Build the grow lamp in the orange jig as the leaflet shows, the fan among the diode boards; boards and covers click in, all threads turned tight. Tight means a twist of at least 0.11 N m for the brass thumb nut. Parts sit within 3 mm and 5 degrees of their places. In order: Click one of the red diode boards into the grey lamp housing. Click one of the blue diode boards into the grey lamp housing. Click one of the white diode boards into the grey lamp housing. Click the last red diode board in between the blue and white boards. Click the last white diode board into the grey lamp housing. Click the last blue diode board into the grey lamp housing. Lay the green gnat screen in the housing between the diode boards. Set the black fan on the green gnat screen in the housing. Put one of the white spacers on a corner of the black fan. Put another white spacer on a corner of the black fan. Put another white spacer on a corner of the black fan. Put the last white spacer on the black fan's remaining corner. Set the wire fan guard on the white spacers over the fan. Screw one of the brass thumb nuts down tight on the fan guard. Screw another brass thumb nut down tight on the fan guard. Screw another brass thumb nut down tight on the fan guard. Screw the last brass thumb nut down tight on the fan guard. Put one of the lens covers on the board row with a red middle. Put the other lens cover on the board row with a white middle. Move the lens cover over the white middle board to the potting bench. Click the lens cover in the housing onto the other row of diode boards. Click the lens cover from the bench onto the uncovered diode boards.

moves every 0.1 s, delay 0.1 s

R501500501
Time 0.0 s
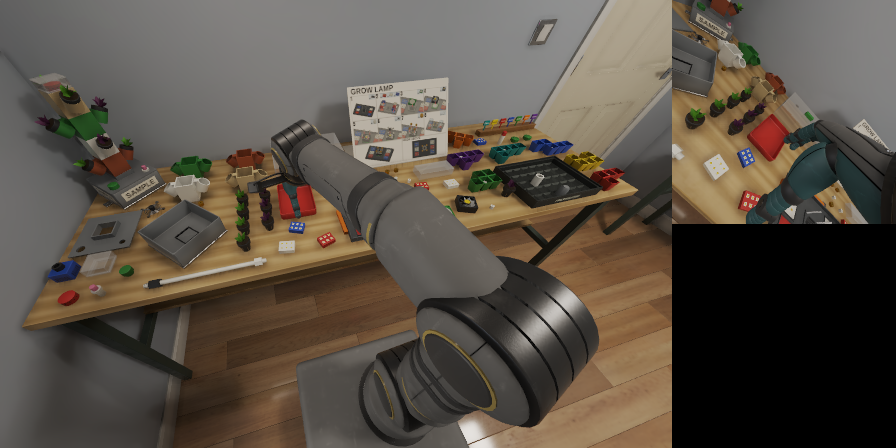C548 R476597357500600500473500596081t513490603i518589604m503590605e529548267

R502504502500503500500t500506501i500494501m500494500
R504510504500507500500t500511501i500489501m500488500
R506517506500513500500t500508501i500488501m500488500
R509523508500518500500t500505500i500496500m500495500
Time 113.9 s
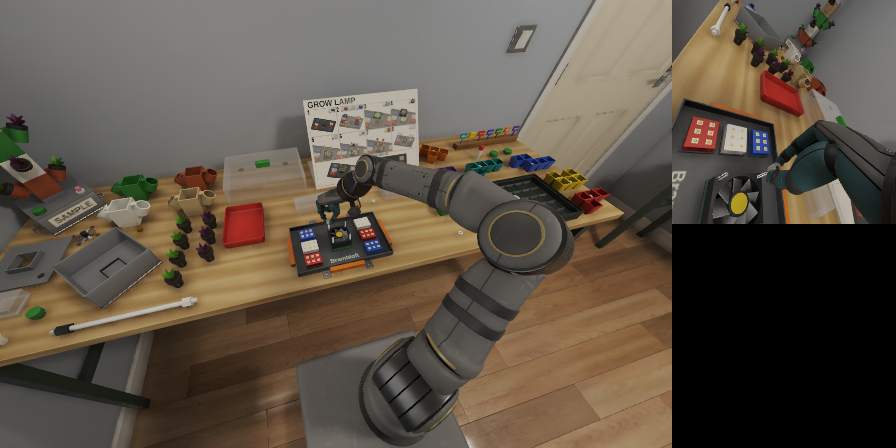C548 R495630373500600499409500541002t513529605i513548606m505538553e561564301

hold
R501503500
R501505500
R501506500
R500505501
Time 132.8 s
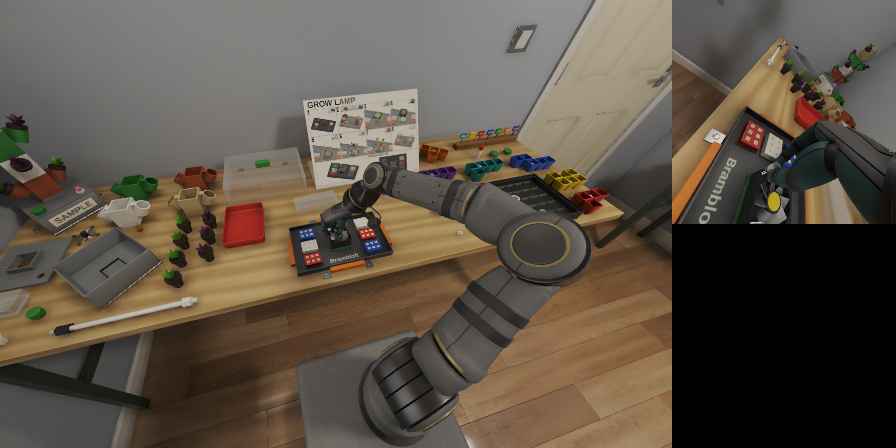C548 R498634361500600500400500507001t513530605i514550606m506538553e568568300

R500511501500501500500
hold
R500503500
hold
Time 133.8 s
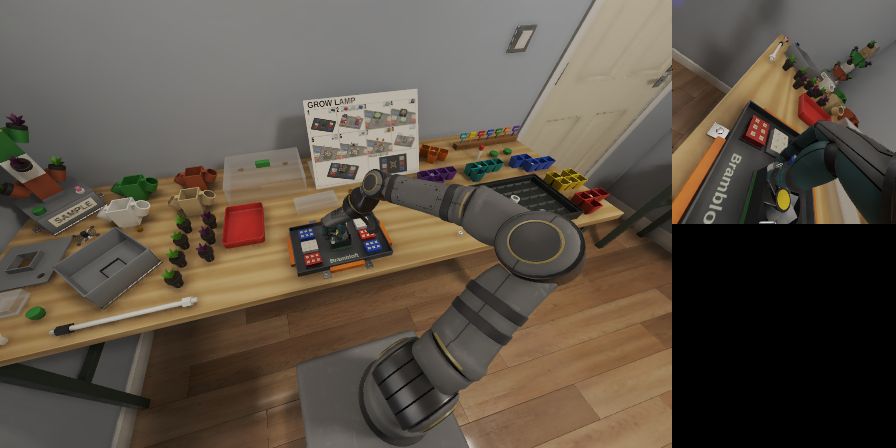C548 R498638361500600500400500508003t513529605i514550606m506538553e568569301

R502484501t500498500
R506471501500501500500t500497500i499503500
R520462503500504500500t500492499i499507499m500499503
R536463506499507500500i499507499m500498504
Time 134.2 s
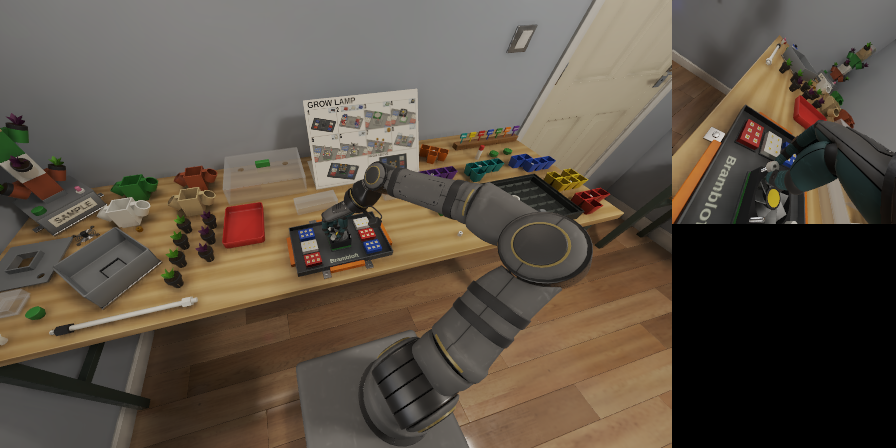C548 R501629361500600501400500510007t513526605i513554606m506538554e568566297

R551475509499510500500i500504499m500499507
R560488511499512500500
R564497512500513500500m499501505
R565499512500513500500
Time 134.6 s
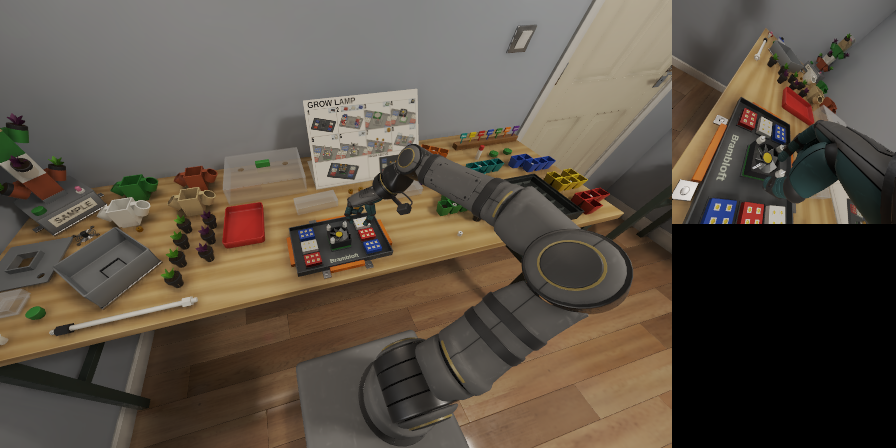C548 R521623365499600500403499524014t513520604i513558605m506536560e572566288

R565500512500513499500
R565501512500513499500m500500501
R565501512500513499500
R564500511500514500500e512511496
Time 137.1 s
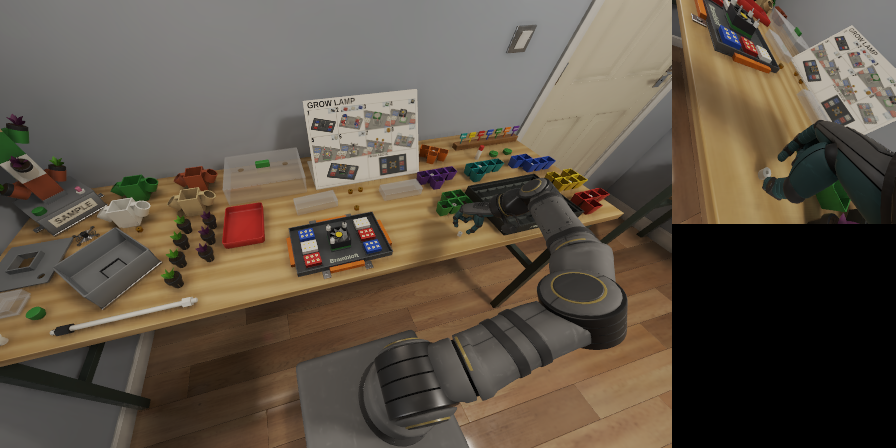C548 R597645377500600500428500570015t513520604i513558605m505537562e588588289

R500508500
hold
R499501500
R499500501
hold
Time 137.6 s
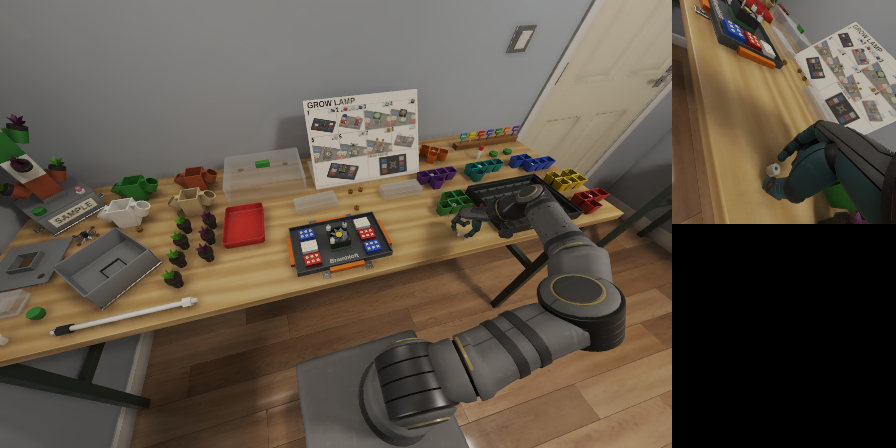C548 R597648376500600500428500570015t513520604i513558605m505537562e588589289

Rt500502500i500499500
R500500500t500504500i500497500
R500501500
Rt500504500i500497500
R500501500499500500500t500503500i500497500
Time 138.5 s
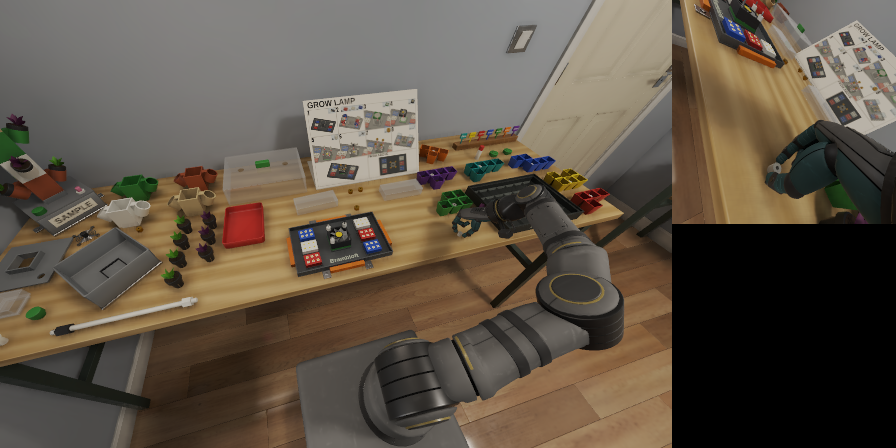C548 R597649376500600500428500570006t513526604i513553605m505537562e588589289

Rt499503500i500496500
Rt499503500i500496500
Rt500501500i500499500
Rt501505498i501495498m500500499
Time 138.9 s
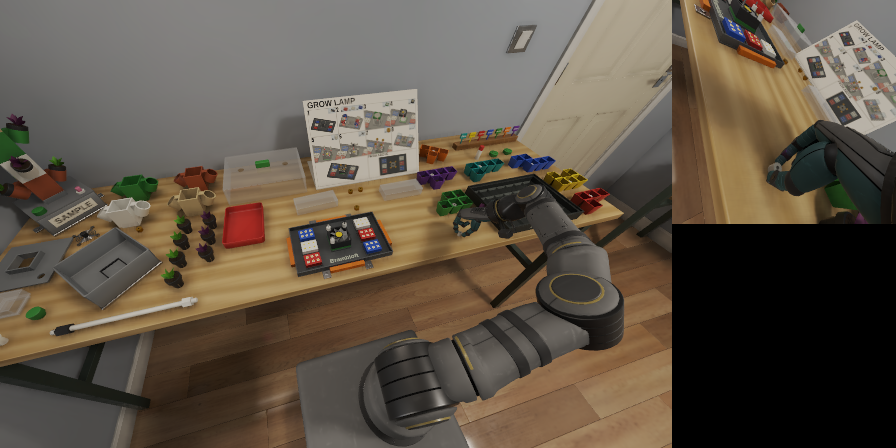C548 R597649376500600500428500570002t512529605i513550606m505537562e588589289

Rt501507498i501494498m500500497
Rt501508498i501492498
Ri501493498m500500497
Rm500500497
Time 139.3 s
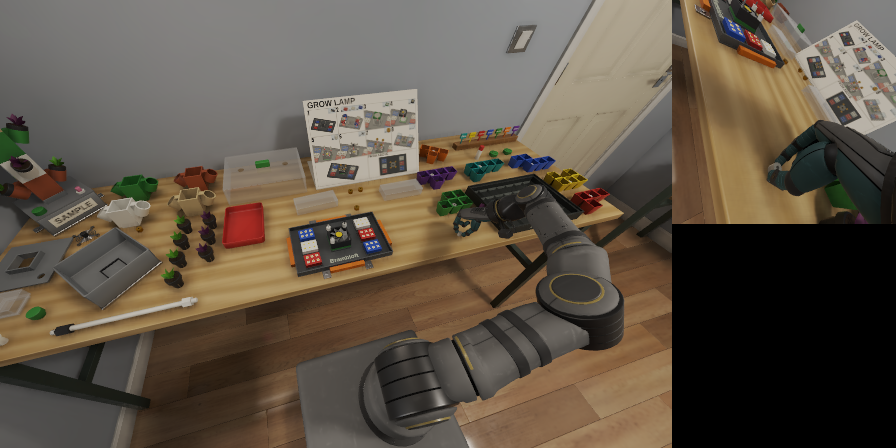C548 R597649376500600500428500570001t513530604i513549605m505537560e588589289

hold
Rm500500497
hold
R499497500
R499486500m500500498
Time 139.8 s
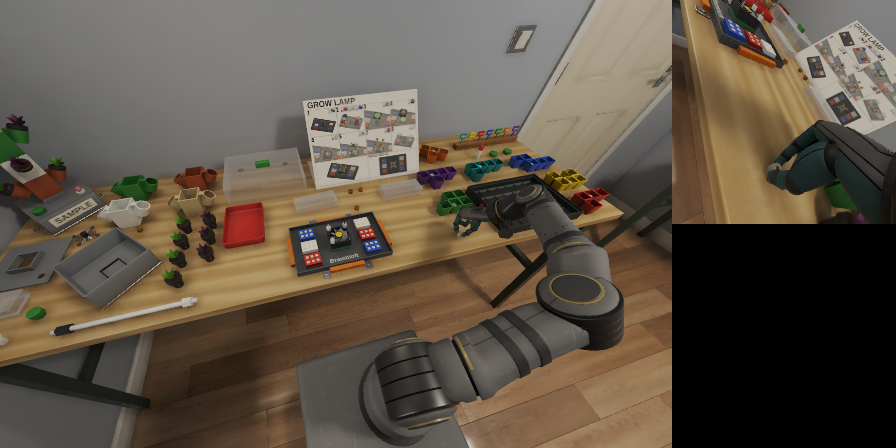C548 R597649376500600500428500570001t513529604i513549605m505537556e588589289

R499472500
R497456500
R491448500500499500500
R479448498500495500500
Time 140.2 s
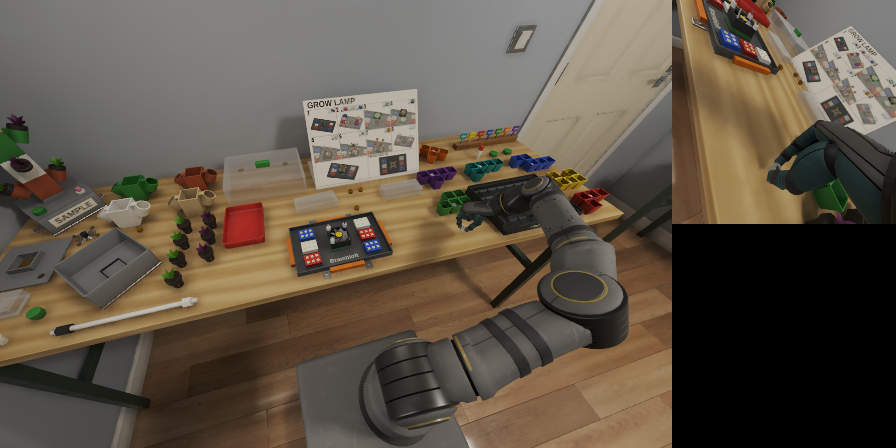C548 R596637376500600500428500570001t513529604i513549605m505537555e586583289

R466456496500492501500
R453470494500489501500
R444484493500488500500e492484489
R440494492500486500500
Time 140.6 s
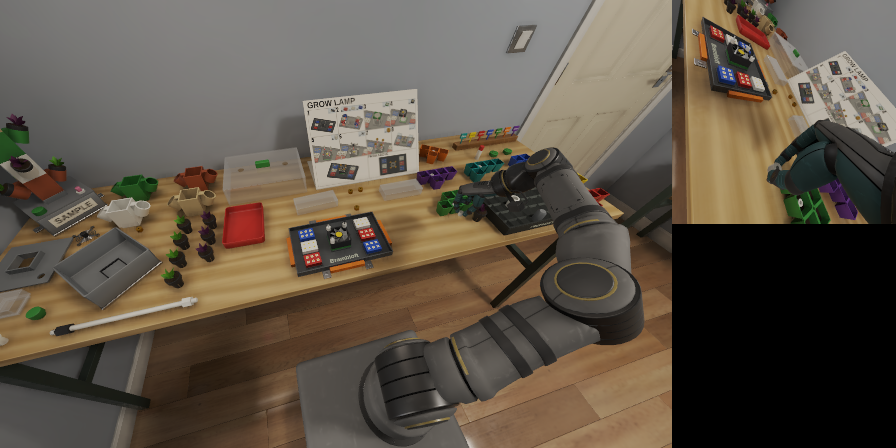C548 R586623375500600500423500563001t513529604i513549605m505537554e582577287

R439498492500486500500
R439499492500486501500
R439500492500486501500
R439500492500486501500
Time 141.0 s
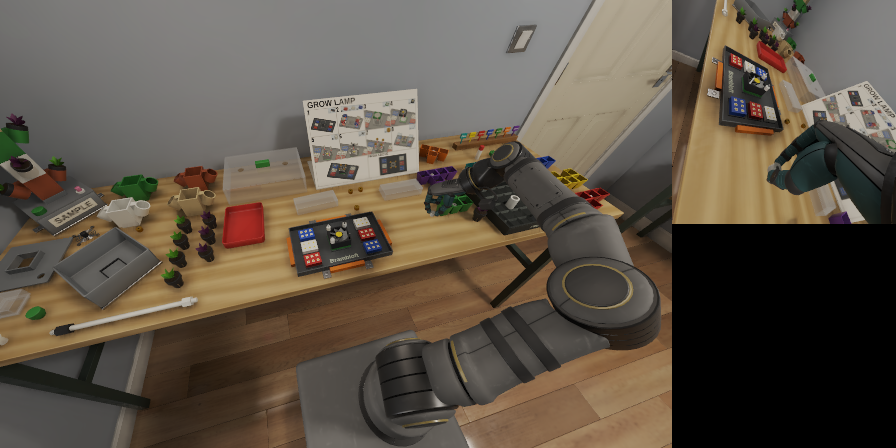C548 R561622371500600500412500547001t513529604i513549605m505537554e579571284

R439500492500486500500
R439499492500486500500
R439499491499486500500
R440499492500486501500
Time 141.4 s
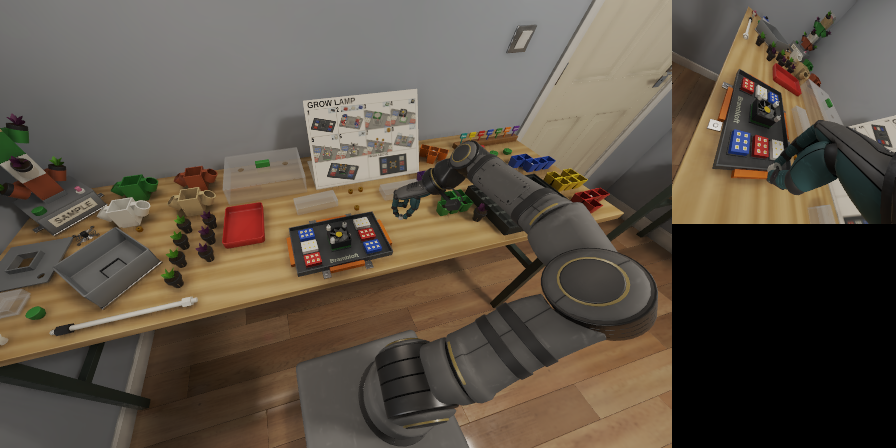C548 R539622368500600500405500531001t513529604i513549605m505537554e575568287

R440501492500486501500
R443505492500487501500
R448510493500489500500
R463517495500492500500
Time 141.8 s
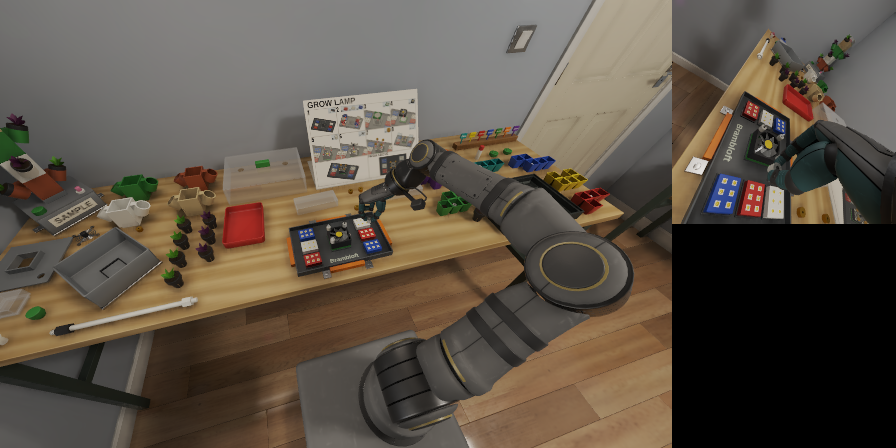C548 R520622366500600500401500516001t513529604i513549605m505537554e572567291

R480521498
R493517500500498501500
R498509500
R500503500
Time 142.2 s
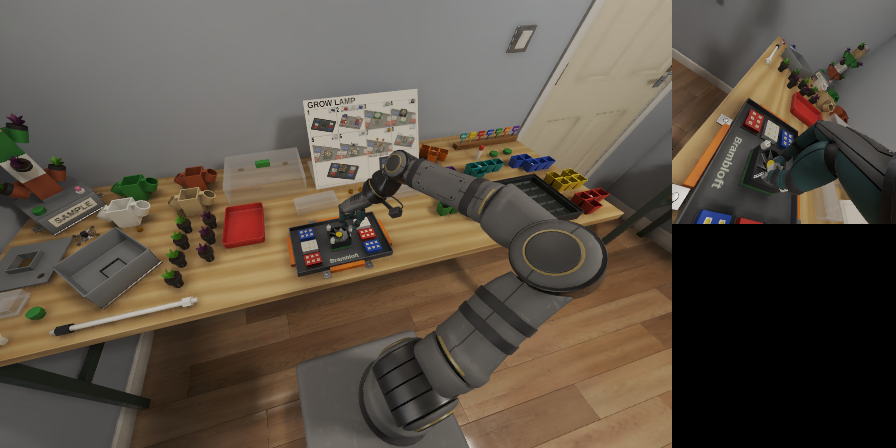C548 R510629364500600500400500508001t513529604i513549605m505537554e571568296

hold
hold
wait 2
R500504500500500499500
R500507500
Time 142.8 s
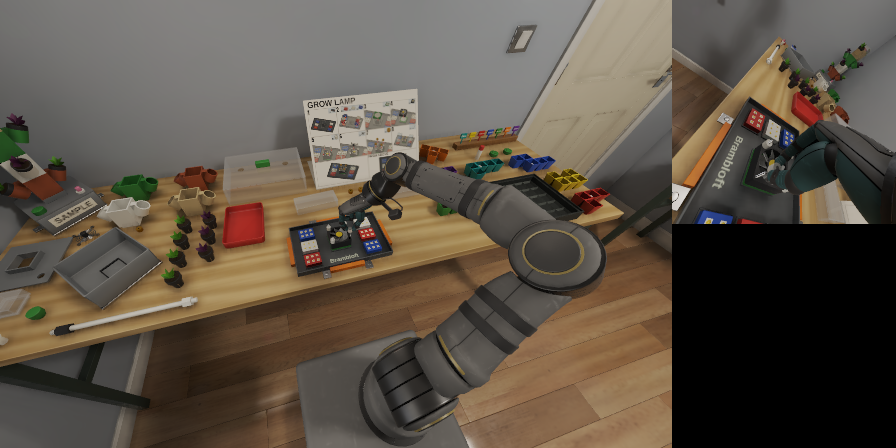C548 R510629364500600500400500508001t513529604i513549605m505537554e571568297

R500508500
R500506501
R500504501
R500503500
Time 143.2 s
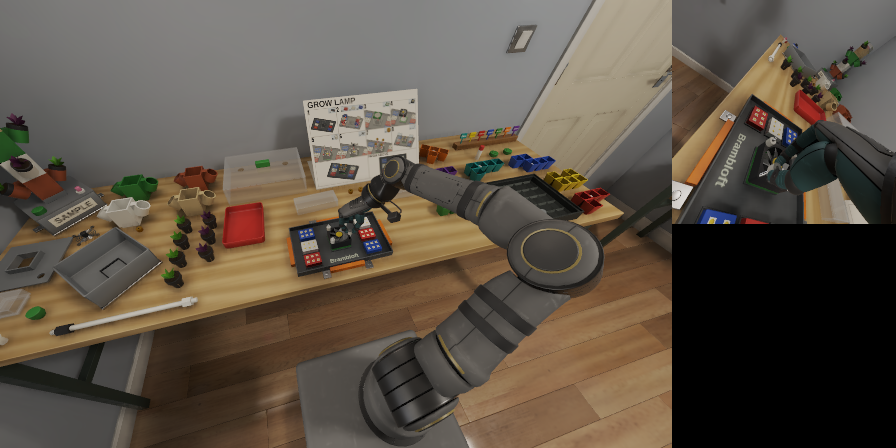C548 R510632364500600500400500508001t513529604i513549605m505537554e571569297

R500502500
hold
hold
Rt502508498i501494498m500501499
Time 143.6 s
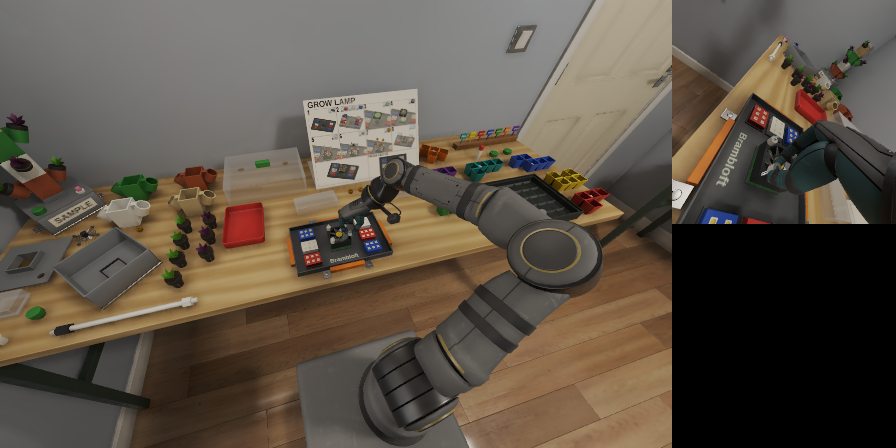C548 R510633364500600500400500508001t513529604i513549605m505537554e571569297

hold
R501501500
R501506500
R501511501
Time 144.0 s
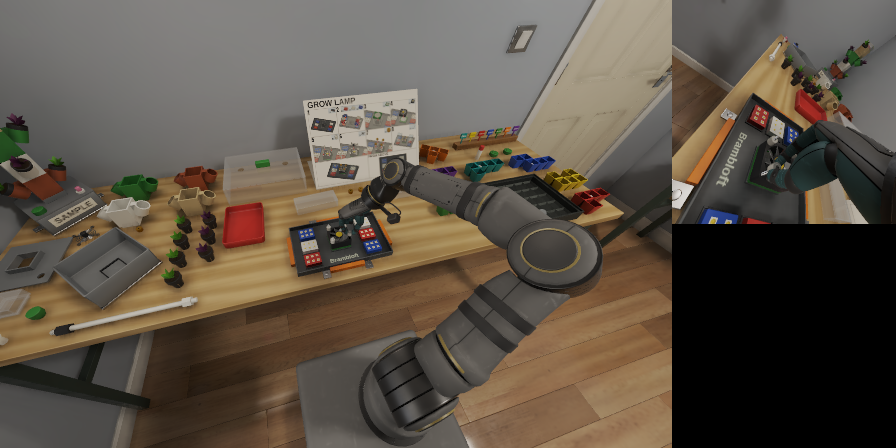C548 R510633364500600500400500508001t514530605i513550605m505538554e571569297

R500513501
R500511501
R500507500
hold
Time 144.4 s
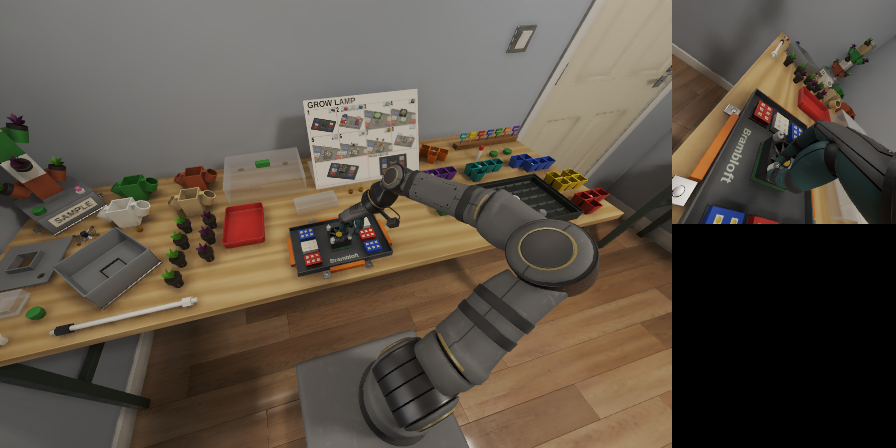C548 R510637364500600500400500508001t514530605i513550605m505538554e572571298

hold
hold
Rt500503499i500496499
R500501501t499500500i500499500
Rt500499500i500501500
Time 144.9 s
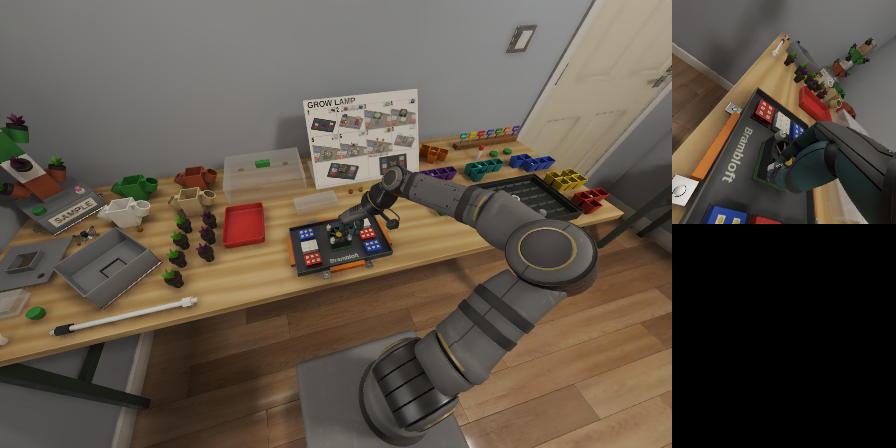C548 R510638364500600500400500508002t514529605i513550606m505538554e572571299

R500497501t500498500i500502500
R500484500t500498500i500503500e500498496
R499469500499501500500t501497500i500503500
R491455501499503500500t500492500i500508500m500499503
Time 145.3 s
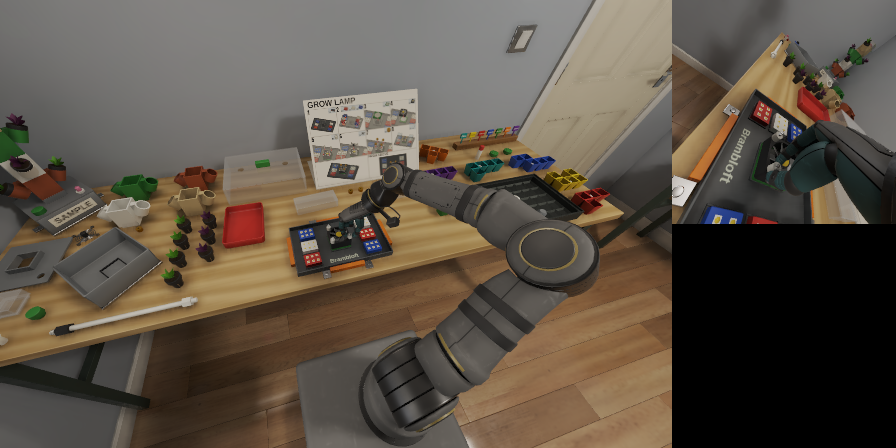C548 R510633364500600500400500508006t514527605i513553606m505538554e571570297

R479451502500505500500t500492500m500500504
R460461503500508500500t499494500m500499506
R446477504500511500500t499497500m500499506
R437490505500513500500
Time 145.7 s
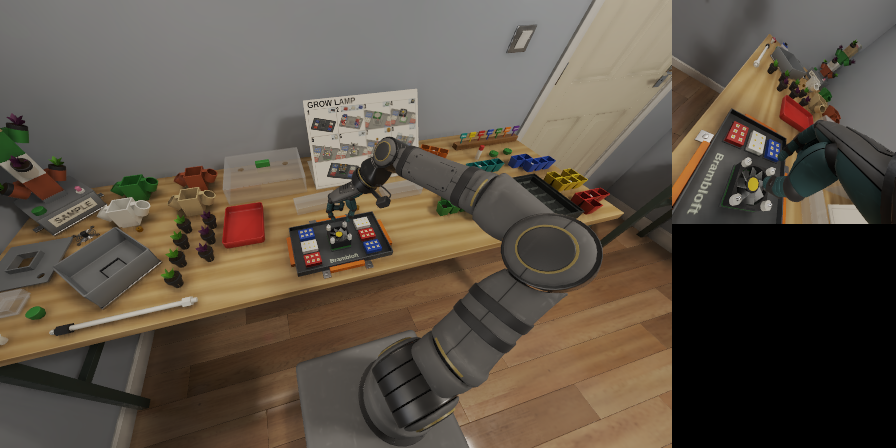C548 R498618365501600499402501517016t513520605i513560606m505537559e563563297

R435496505500513501500m500500503
R435499505500513501500
R435500505500514501500
R434500505501514500500
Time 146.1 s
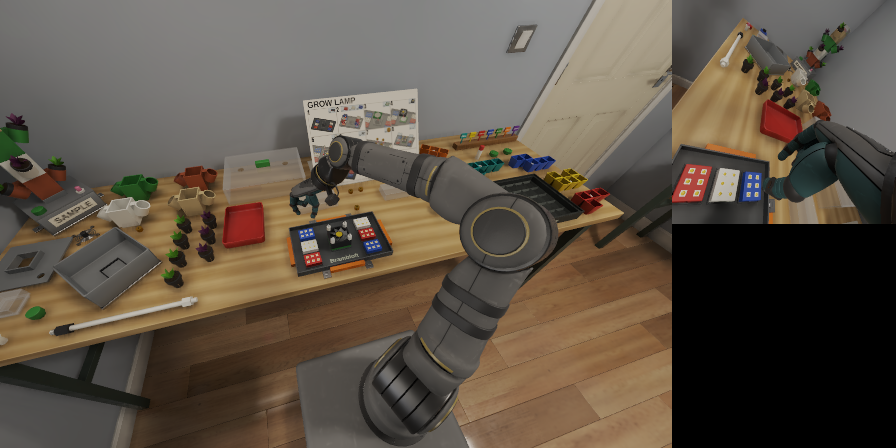C548 R474617367500600499406501534016t513519605i513560606m505537562e549558302

R434500505501514500500
R434500505501514500500
R434500505501514501500
R435501505501514501500
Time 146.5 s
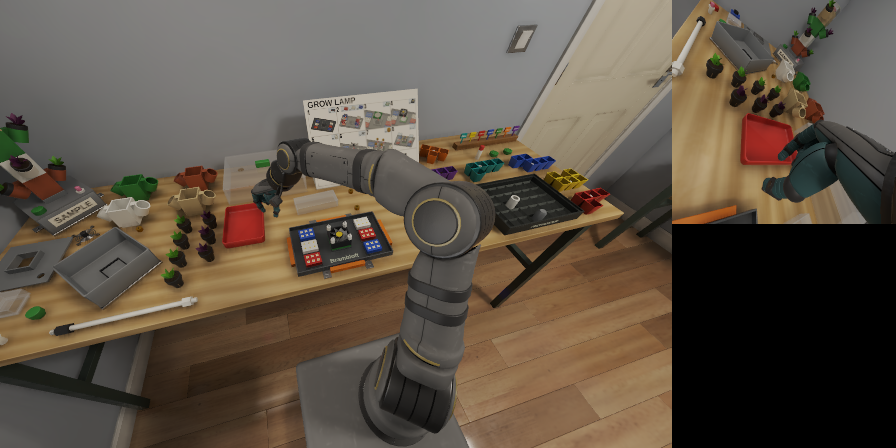C548 R450617368501600499413501550016t513519605i513560606m505537562e531558306

R437501505501514501500
R445501505501512500500
R457501504501510500500
R475501503
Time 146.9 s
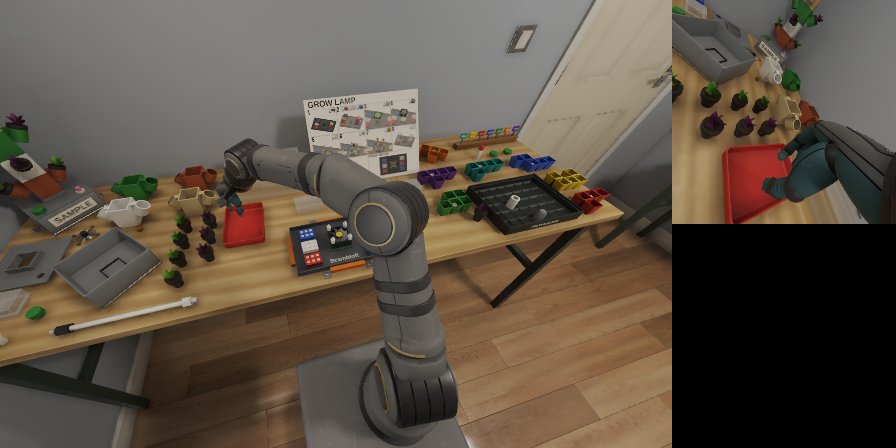C548 R429617370500600499422501562016t513519605i513560606m505537562e515563310

hold
R499500501
hold
hold
hold
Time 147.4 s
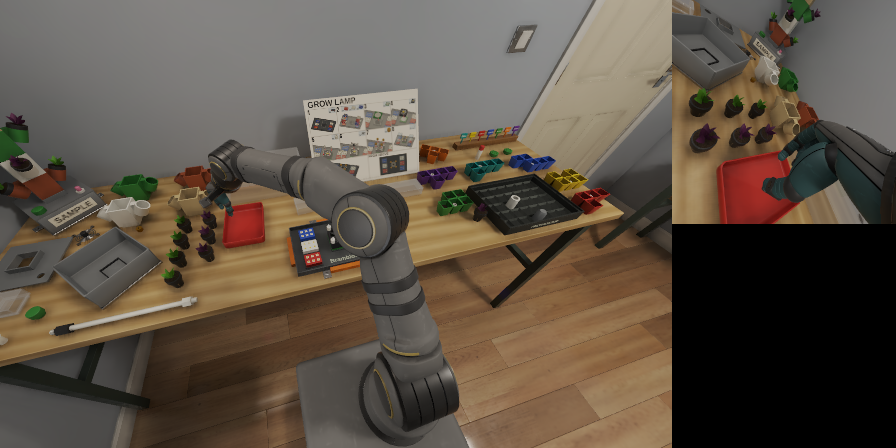C548 R426618370500600500423500564016t513519605i513560606m505537562e513564311

hold
R502499500
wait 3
R501500501
B501505500
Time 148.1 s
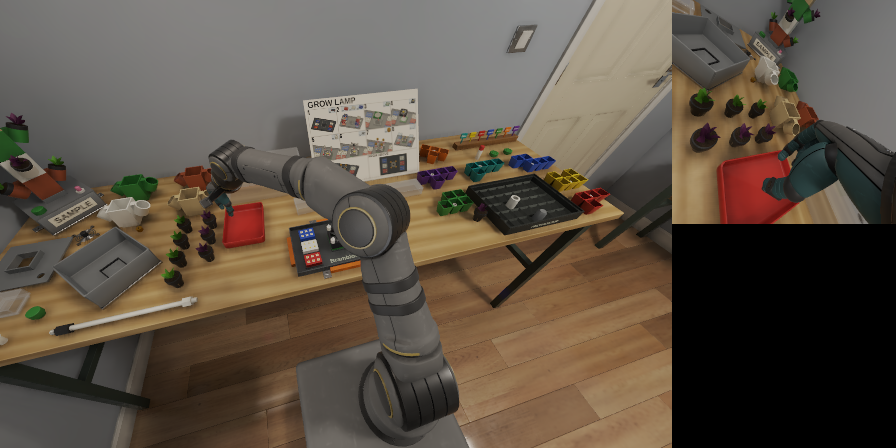C548 R427618370500600500423500564016t513519605i513560606m505537562e513564311

B504513500
B508522500
B511531500
B514539500
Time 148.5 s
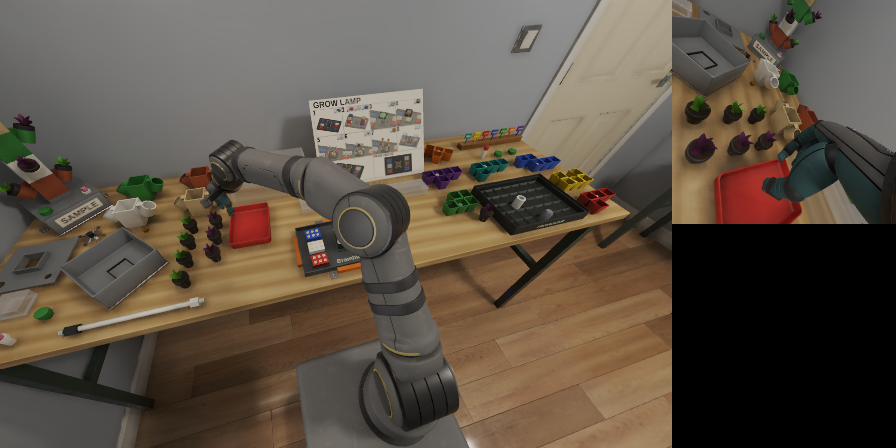C548 R426618370500600500423500564016t513519605i513560606m505537562e512564311

B516546500
B518553500
B520558500
B522562501
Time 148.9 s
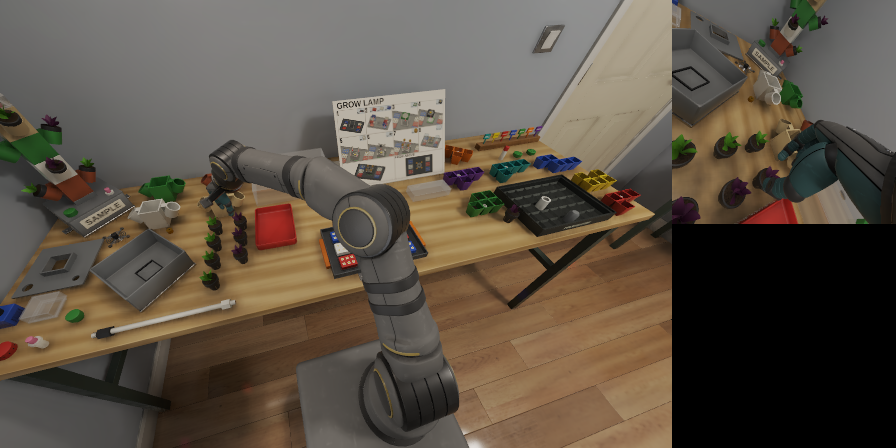C548 R427618370500600500423500564016t513519605i513560606m505537562e513564311

B523565501
B523567500
B523567500
B523566500
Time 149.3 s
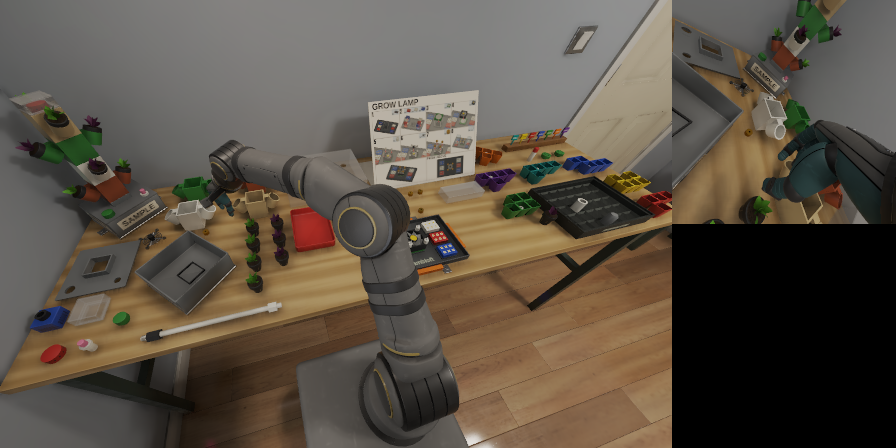C548 R427618370500600500423500564016t513519605i513560606m505537562e517564310

B522564500
B521561500
B519556500
B517549500
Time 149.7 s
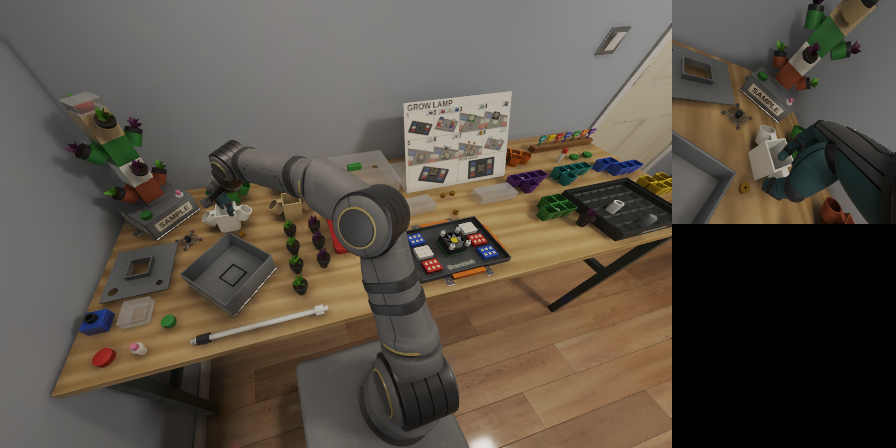C548 R427618370500600500423500564016t513519605i513560606m505537562e513564311

B515542501
B512535501
B509526500
B506517500
